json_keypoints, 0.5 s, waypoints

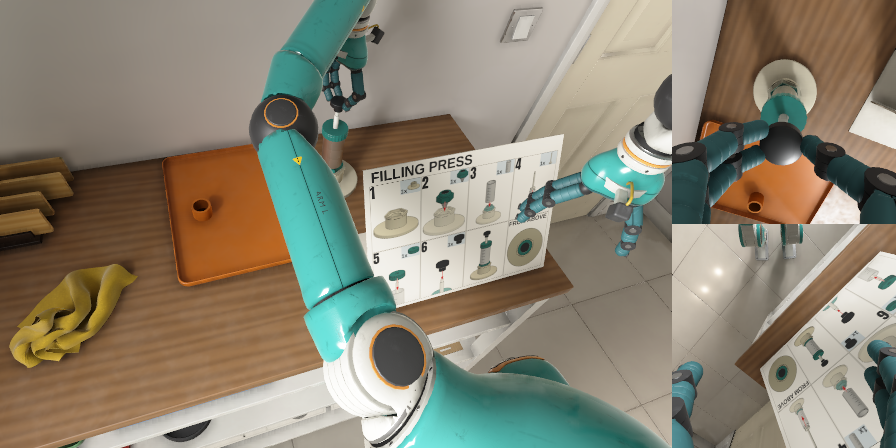R 369 42 298, 0 0 -100, 0 100 0, 126, tips 0 -75 146, 12 74 147, -12 74 147. L 535 498 242, 0 2 -100, -48 -88 -2, 25, tips 0 21 145, 12 -20 146, -12 -22 146. Base. Camera -133 254 772, 57 18 -80, 42 -90 9
{"right": {"points": [369.0, 42.0, 418.1, 368.8, -30.7, 297.9, 368.8, 115.4, 298.3], "thumb": [0.0, -74.9, 145.6], "index": [11.5, 73.6, 146.7], "middle": [-11.5, 73.6, 146.7]}, "left": {"points": [535.2, 495.4, 362.2, 524.3, 477.9, 241.9, 545.8, 517.4, 242.6], "thumb": [0.0, 21.2, 144.6], "index": [11.5, -19.8, 146.2], "middle": [-11.5, -21.9, 146.4]}, "base": [0.0, 0.0, 0.000]}

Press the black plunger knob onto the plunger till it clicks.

{"right": {"points": [368.9, 42.0, 418.3, 368.7, -30.8, 298.1, 368.8, 115.3, 298.5]}, "left": {"points": [535.0, 495.5, 356.6, 527.7, 484.5, 236.4, 541.9, 510.6, 236.8], "thumb": [0.0, 3.0, 137.5], "index": [11.5, -6.6, 142.0], "middle": [-11.5, -3.8, 140.3]}}
